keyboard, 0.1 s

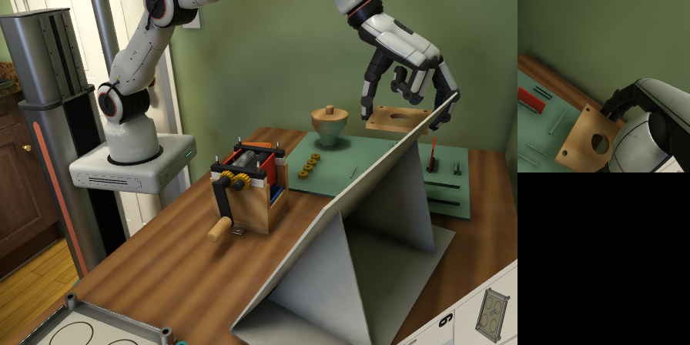R 265 270 738, -1 100 0, 91 1 -41, 105, tips 22 1 177, 33 127 178, 9 127 178, -15 61 79, -31 59 72. Base. Camera 463, -3 46 89, 100 6 0

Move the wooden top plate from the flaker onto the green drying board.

> d18 f7 w2 x15
